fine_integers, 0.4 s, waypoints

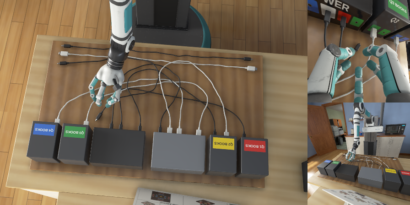R 638 -192 76, 66 -29 -70, -57 -79 -22, 38, tips 0 -27 147, 26 -8 146, 16 22 146, -16 22 147, -26 -8 147. Base. Camera 1075 31 1412, -31 -2 -95, -7 100 0
63840,-19151,7551,26768,-9990,12072,3802,0,-2705,14690,2593,-820,14643,1578,2175,14649,-1617,2177,14671,-2582,-809,14686,0,0,0

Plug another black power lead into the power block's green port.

67672,-20145,5929,25284,-12040,11779,3816,0,-2659,14681,2545,-826,14645,1569,2131,14656,-1648,2224,14673,-2591,-814,14689,8,-1,0
